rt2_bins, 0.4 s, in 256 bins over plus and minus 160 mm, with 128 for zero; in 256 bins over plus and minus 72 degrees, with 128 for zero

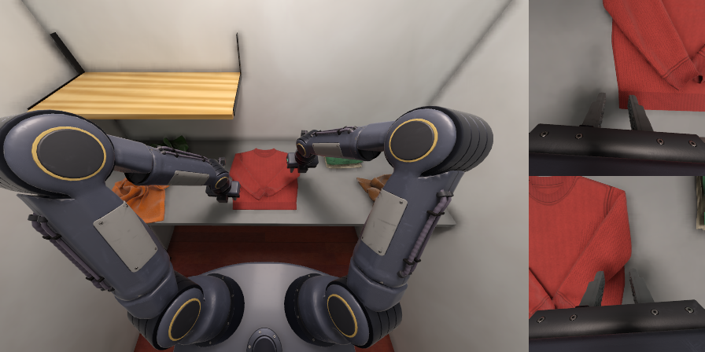R 536 -141 887, 32 1 -95, 3 -100 0, 36. L 414 140 860, 24 -2 -97, -5 -100 1, 33. Base. Head 0 52. Camera 48 0 1469, 61 0 -79, 0 -100 0

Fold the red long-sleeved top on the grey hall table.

0 151 169 120 129 121 130 171 129 124 124 127 117 127 179 128 128 128 128 128
